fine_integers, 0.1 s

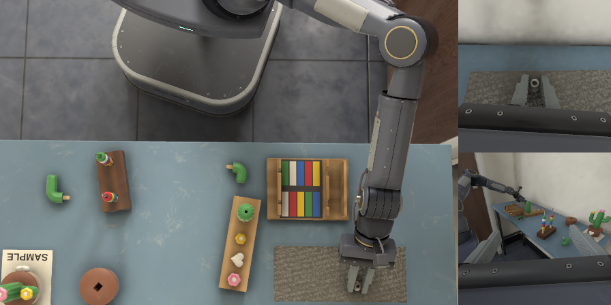R 357 -315 277, 34 93 -11, 94 -33 11, 110. L 607 613 26, 76 17 -62, 22 -98 1, 19. Base. Camera 604 321 1434, -12 -5 -99, -34 94 0
35656,-31501,27698,-15188,-11915,-14664,11000,60701,61262,2563,-27326,-3107,-13177,1850,0,0,0

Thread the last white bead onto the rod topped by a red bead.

35651,-31504,27700,-15178,-11917,-14677,11000,60656,59293,5948,-27556,-2528,-13269,1458,0,1,0
